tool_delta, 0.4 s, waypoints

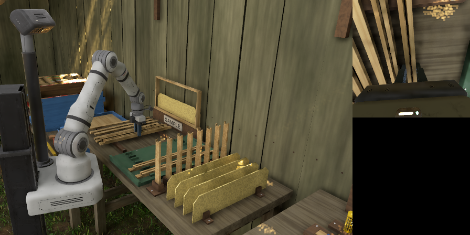R -207 715 1652, 0 100 0, 59 0 -81, 24. Base. Camera 748, 1 34 94, 100 -3 0

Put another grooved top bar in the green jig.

R499531450500500500476 B500500500
